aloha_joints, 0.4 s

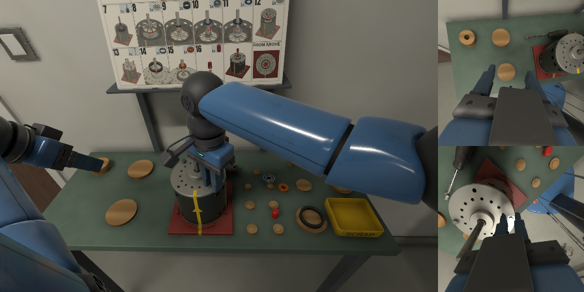R joints -47 25 68 0 -93 90, 424 157 942, 0 0 -100, -68 -73 0, 18. L joints 48 4 103 33 -93 -65, 453 444 1010, 53 -22 -82, -39 -92 0, 66. Torso joints 832. Base. Camera 105 140 1314, 77 -1 -64, -5 -100 -5
[0.829, 0.070, 1.795, 0.570, -1.624, -1.126, 0.70, -0.826, 0.443, 1.184, -0.002, -1.631, 1.578, 0.19, 0.832, 0.000, 0.000, 0.000]

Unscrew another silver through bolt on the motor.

[0.829, 0.070, 1.795, 0.570, -1.624, -1.126, 0.70, -0.828, 0.443, 1.187, -0.006, -1.631, 2.298, 0.00, 0.832, 0.000, 0.000, 0.000]
